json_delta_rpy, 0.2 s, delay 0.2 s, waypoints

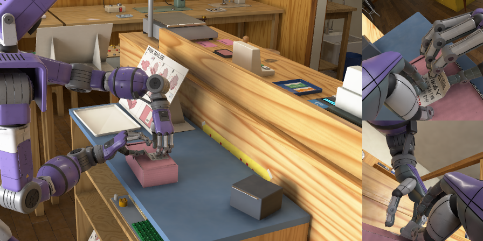R 496 -64 903, 92 -21 -33, 28 -23 93, 27, tips 15 24 123, 21 65 125, 4 67 125, -13 84 122. L 547 -58 883, -7 13 -99, 6 99 13, 30, tips 15 -25 124, 21 -71 126, 4 -68 125, -13 -70 121. Base. Camera -127 -1604 1670, 41 83 -37, 90 -43 3

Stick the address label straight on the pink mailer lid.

{"right": {"position": {"x": 0.4, "y": 0.2, "z": -0.8}, "rotation": {"roll": 0.0, "pitch": 0.4, "yaw": 0.4}, "grip": 0.25, "thumb": {"thumb_x": -0.2, "thumb_y": 3.8, "thumb_z": 1.0}, "index": {"index_x": 0.0, "index_y": 0.3, "index_z": 0.1}, "middle": {"middle_x": 0.0, "middle_y": -0.2, "middle_z": 0.0}, "ring": {"ring_x": 0.0, "ring_y": -7.1, "ring_z": 0.0}}, "left": {"position": {"x": -0.5, "y": 2.5, "z": -10.4}, "rotation": {"roll": 1.0, "pitch": 0.4, "yaw": 0.2}, "grip": 0.39, "thumb": {"thumb_x": -0.1, "thumb_y": 0.2, "thumb_z": 0.0}, "index": {"index_x": 0.5, "index_y": -8.3, "index_z": 0.9}, "middle": {"middle_x": -1.1, "middle_y": -8.2, "middle_z": 3.0}, "ring": {"ring_x": 0.0, "ring_y": 0.5, "ring_z": 0.1}}, "base": {"forward": -0.2, "left": -0.6, "turn_left": 0.0}}
